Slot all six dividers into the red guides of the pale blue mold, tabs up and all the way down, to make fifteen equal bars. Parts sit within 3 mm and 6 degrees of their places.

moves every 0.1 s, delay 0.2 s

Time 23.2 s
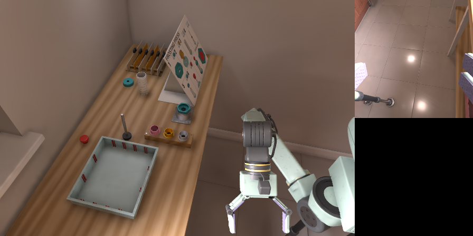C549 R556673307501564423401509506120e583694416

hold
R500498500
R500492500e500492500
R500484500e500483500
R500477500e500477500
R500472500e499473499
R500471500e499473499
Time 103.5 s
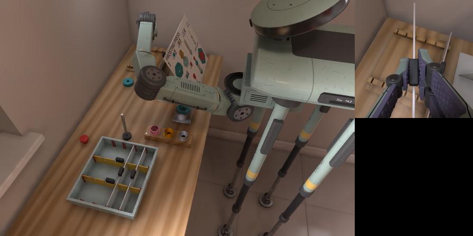C549 R463682551486571569598500519011e480652420

R479487456499480499500e508499470
R480488456500480500500e509499472
R482490455500480500500e509501473
R482491454499479500500e511497474
R482492454499479500500e513492475
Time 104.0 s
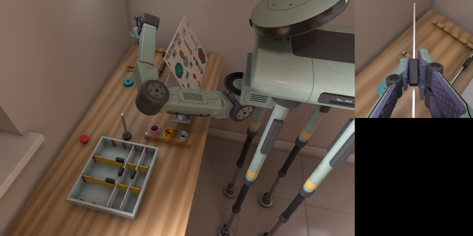C549 R453675528463571560585500553011e483653404

R483492453499479500500e510499478
R484493453500480500500e510502479
R485495453499480499500e513496479
R486495452499479500500
R487495451499479500500e512498481
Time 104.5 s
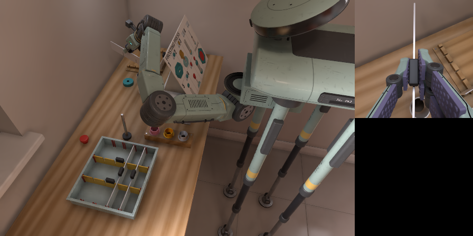C549 R444671504444571542560500580011e490652391

R488496451500480500500e508507483
R488497452500480499500e509504484
R490498451499479499500
R491498450499479500500
R492499450499479500500
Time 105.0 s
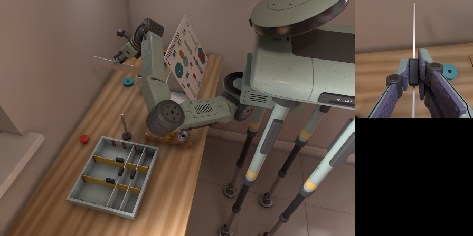C549 R438669478433571519527499596011e496651382

R493500450499480500500
R494500450500480499500
R495501450500479500500
R496502450500479500500
R497503451499480500500
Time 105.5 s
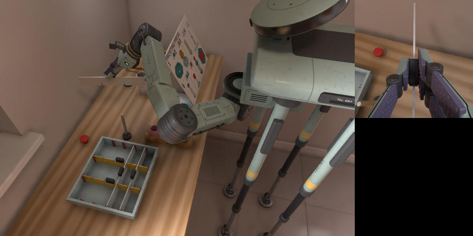C549 R435669452430571494490499600011e505648373

R498503450499480499500
R499504450500479499500
R500505449500479500500
R501507451500479500500e512502490
R502509452499480500500
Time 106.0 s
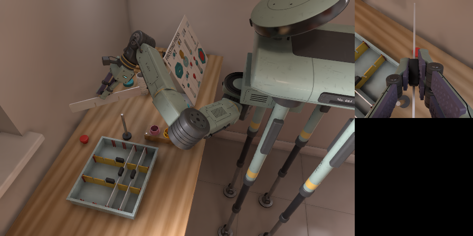C549 R434671426438572469455500589011e514646367

R503510452499480500500
R504511452500480500500e515494493
R505514453500479500500e514494494
R505517454500479500500e509500494
R506521456500480500500
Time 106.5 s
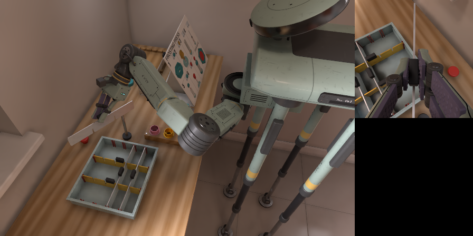C549 R435677401453572448426500567011e520646363

R506526458500480500500
R506529463499480500500
R505533472500481500500
R504535480500483500500
R503529489500487499500
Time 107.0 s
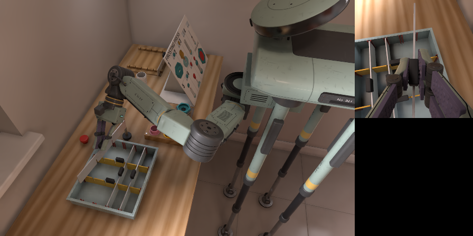C549 R438690381474571435407500537011e521651360

R502519495500491500500e493501504
R501508500
R501502500
hold
R500500500
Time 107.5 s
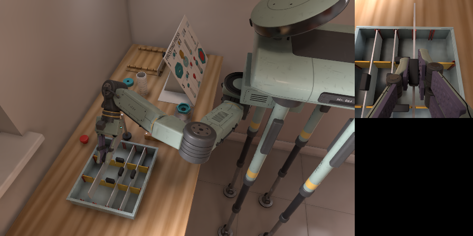C549 R439699377484571432403500523011e518653361

R500501500
R500508500
R500516500
R500518500
R500515500
R501511500
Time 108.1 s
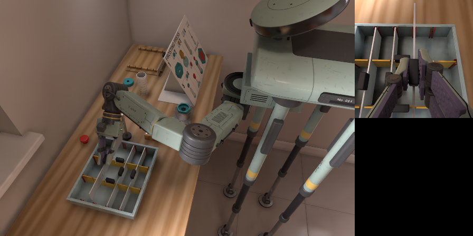C549 R439704377484572432403500523011e518655360

R501509500
R500507500
R500508500
R500510500e498501501
R500513500e498497503
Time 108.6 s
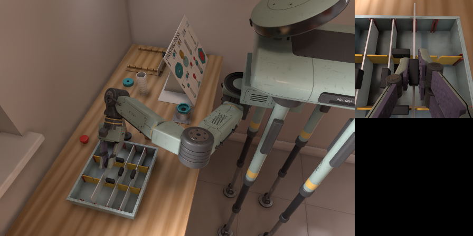C549 R439709377484572432403500523011e517658360

R500514500e498494504
R500515500e498496503
R500513500
R500511500
R500508500
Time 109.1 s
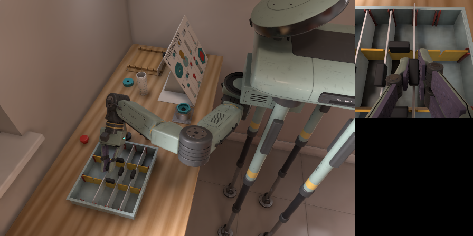C549 R439716377484571432403500523011e516656361

R500506500500500499510
R500503500500500499509
R500501500500500500500
hold
hold
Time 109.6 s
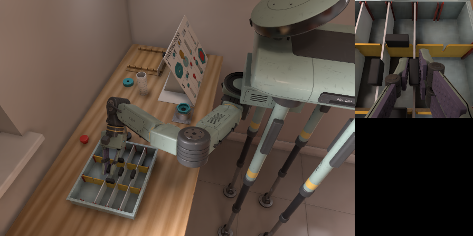C549 R439719377484571432403501523019e515658361

hold
hold
R500493500
R500484500
R500469501500501500500
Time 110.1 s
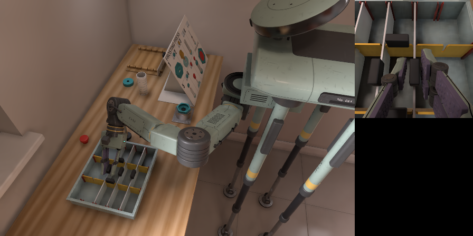C549 R439719377484571432403500523020e516657361

R498460504500504500500
R492462517500510500500
R486470530500516500500
R482478540500520500500
R482483543501520500500
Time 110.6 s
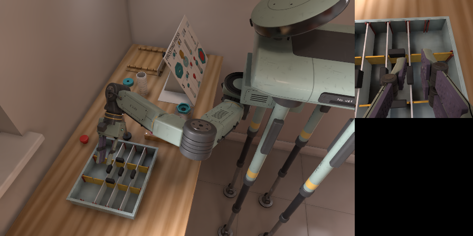C549 R436702384475572435407500536020e518649363

R482487546501521500500
R483489546500521499500
R484490547500521499500e487502509
R485491548501521500500e482516506
R487493548501521500500e482517506
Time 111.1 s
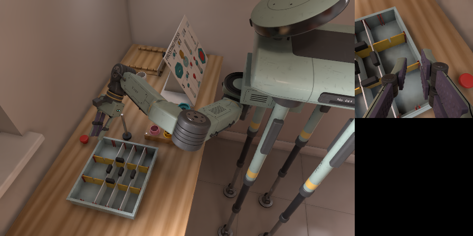C549 R427695407454572449426501567020e512647368

R489494548501520500500
R490494549500520500500
R491494550500521500500
R493495550501521500500
R495495551501521500500
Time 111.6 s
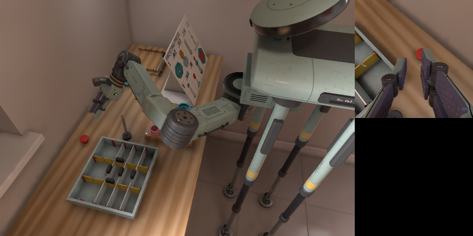C549 R422691432439573469455501589020e504651373

R497495551501521500500
R498496550500520499500
R501497550500521499500
R503497550501521499500
R505497550501521500500
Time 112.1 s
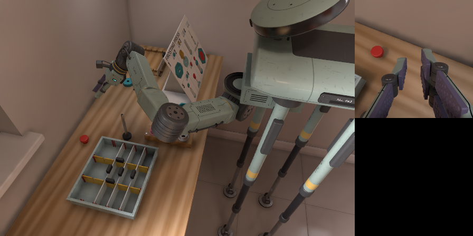C549 R420689459433574493490501600020e497652381

R506497550501521500500
R509498549500520500500
R511499549500520499500
R513499549500520499500
R514499547501521500500
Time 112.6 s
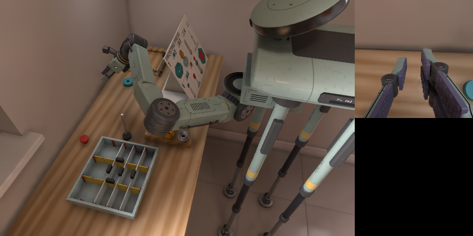C549 R424688485436575517527501596020e490655389

R517499547501521500500
R519500546500520500500
R521501546500520499500
R522501545500521499500
R523502543500521500500
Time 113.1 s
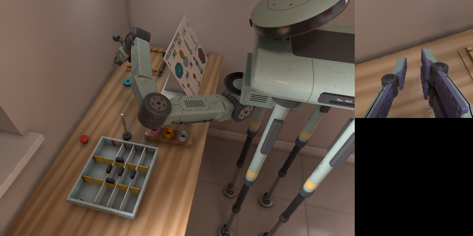C549 R433688510447575539560500580020e483658399

R526502544500521500500
R527503542500520500500
R529503542500520499500
R530504540500521499500
R531504539500520500500
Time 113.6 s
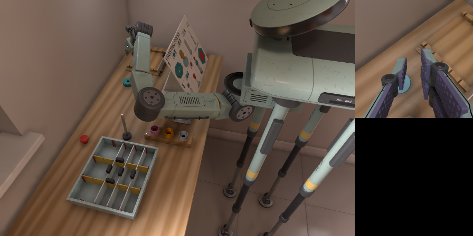C549 R447689532465576555585500553020e478662411

R532504538500520500500
R534505537500520500500
R534507536500521500500
R535508535500521500500
R535509533500520499500
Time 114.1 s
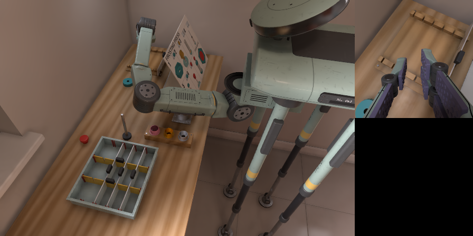C549 R464691552488577563598500519020e475667426

R536512532500520499500
R533515529500519500500
R529518524500517500500
R519516515500512500500
R510513507500508500500
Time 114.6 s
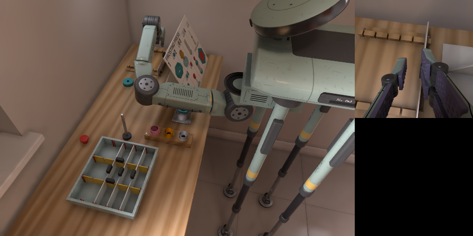C549 R481698567510577563599500484020e474675441

R503507502500504500500
hold
hold
hold
R500510500
R500520500
